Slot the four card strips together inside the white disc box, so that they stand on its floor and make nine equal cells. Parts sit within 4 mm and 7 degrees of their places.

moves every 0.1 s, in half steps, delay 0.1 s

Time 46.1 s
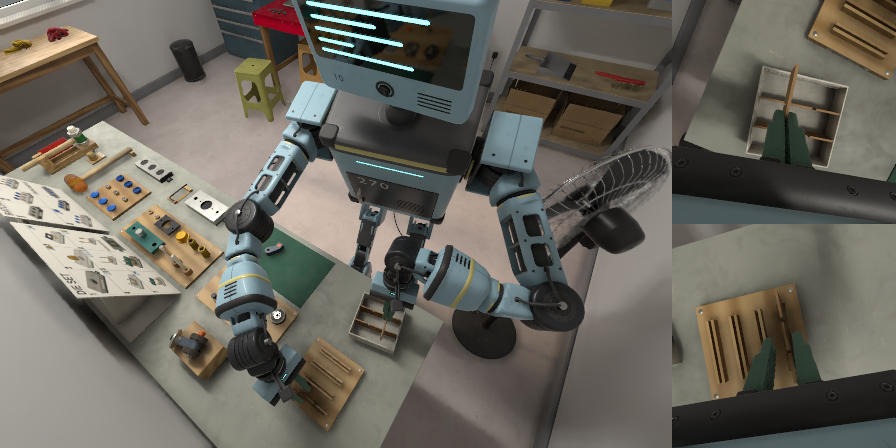C553 R464705272539588473442500418020e431651362 L518704318487593467408501538002e597658307

hold
hold
L496510501506500498500
L493518500510500497500
L496518501510500497500
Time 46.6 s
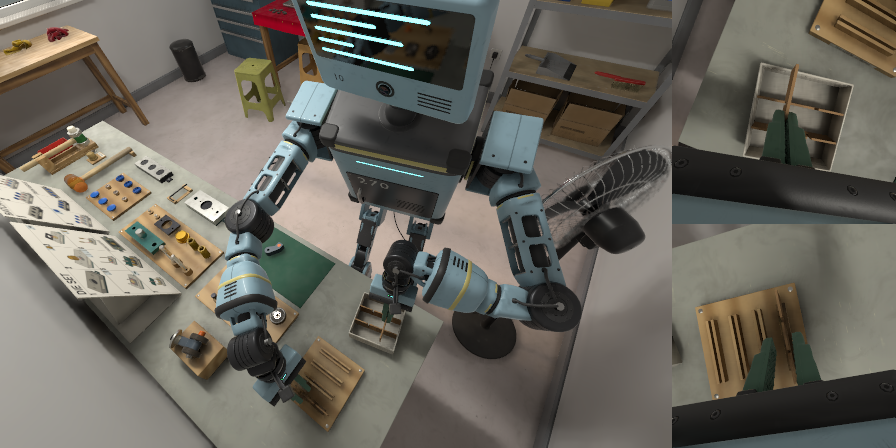C553 R464705272539588473442500418020e431651362 L517706318488595471408500539002e597659307

L497512500506500498500
L500510500
L500512500502500499500
L499510498
L498506497
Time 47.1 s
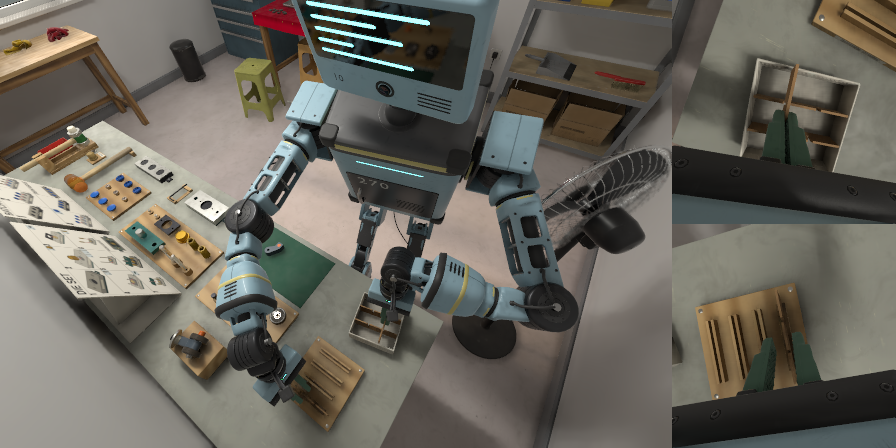C553 R464705272539588473442500418020e431651362 L517709318489596474408500539002e596660308

L499506498497500502500
L501508502492500503500
L501508502491500504500
L501508502492500503500
hold
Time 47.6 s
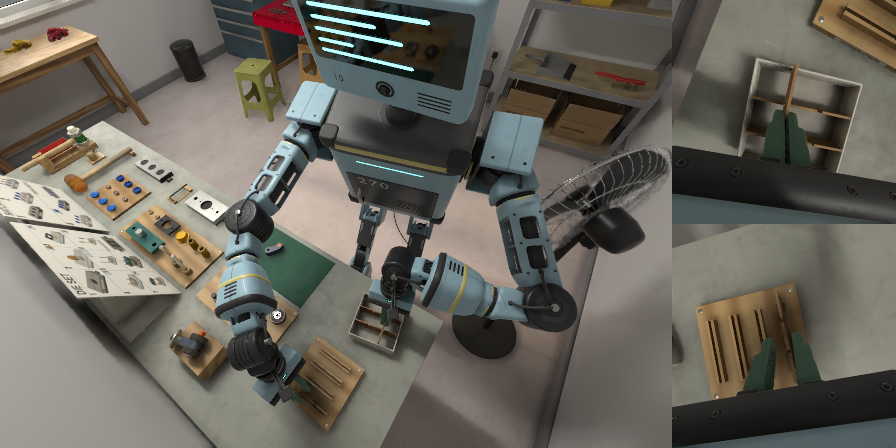C553 R464705272539588473442500418020e431651362 L517711318487594468408500539002e597662308

L500502500498500501500
hold
L500500500
hold
L500506500
L500512500498500501500
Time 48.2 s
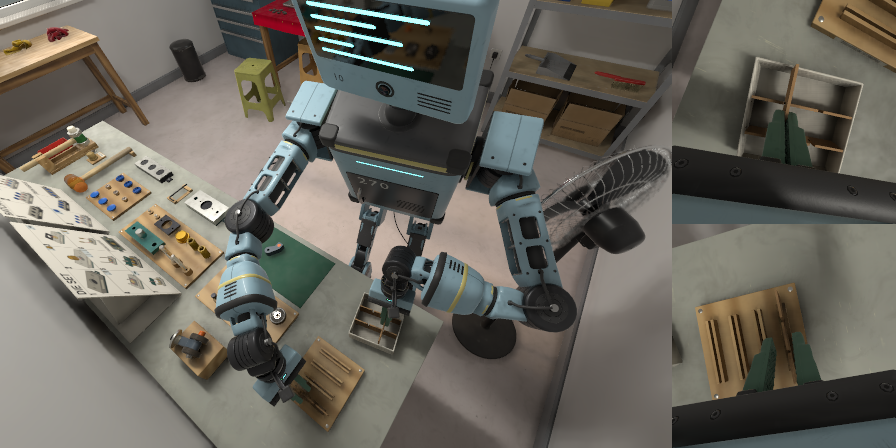C553 R464705272539588473442500418020e431651362 L517712318486593467408500539002e597662308

L502516499
L502518499
L500518500
L498518501
L500514500
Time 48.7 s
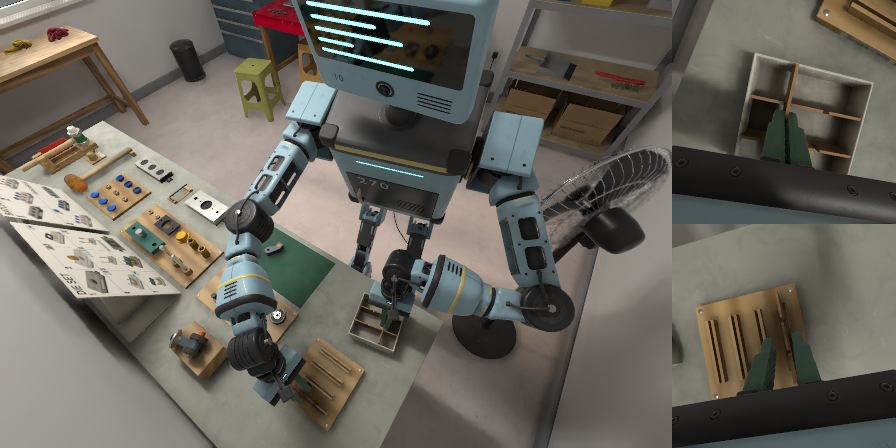C553 R464705272539588473442500418020e431651362 L517717318486593467408500539002e598664309

L500510500
L500506500
L500504500
hold
hold
L500502500500502500518
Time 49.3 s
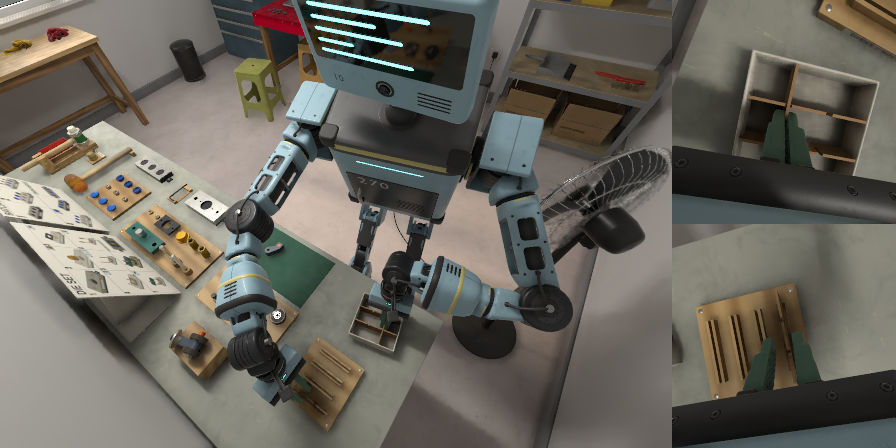C553 R464705272539588473442500418020e431651362 L517718318486593467408499539002e598665310

hold
L500502500
hold
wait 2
L500484500
L500466500
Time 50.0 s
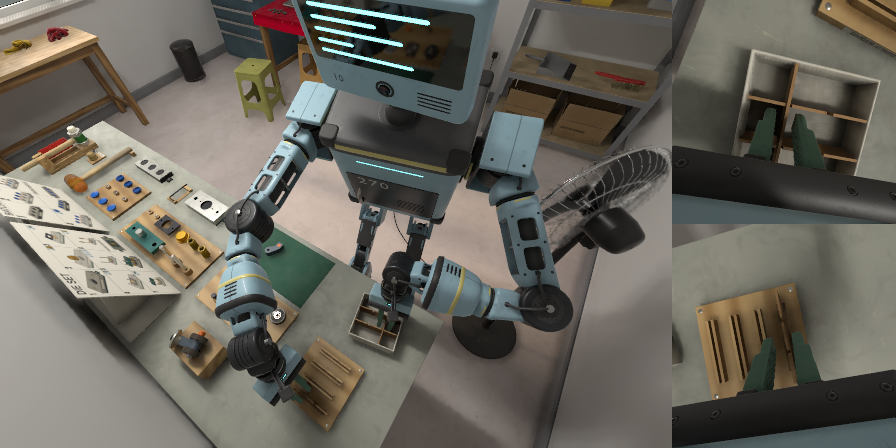C553 R464705272539588473442500418020e431651362 L517717318485593467408499539020e598665310

L500450500
L500442500
L500450500
L498462501
L500480500
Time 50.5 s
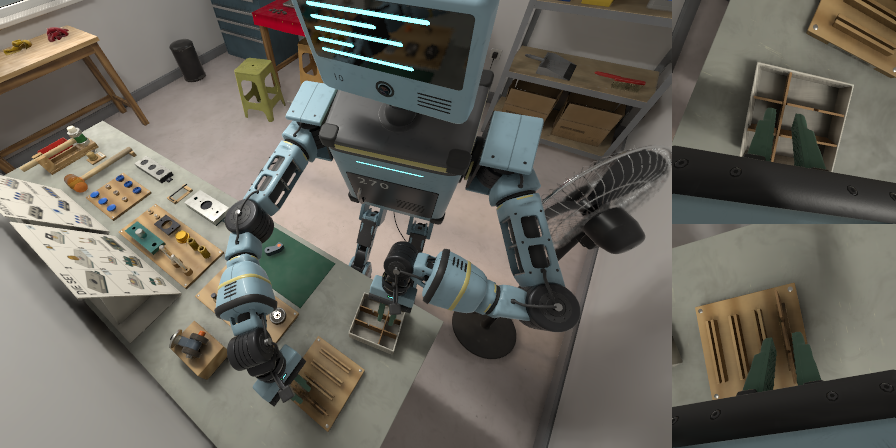C553 R464705272539588473442500418020e431651362 L517704318485593467408500539020e597659307

hold
hold
R500514500
R502528499
R502534499
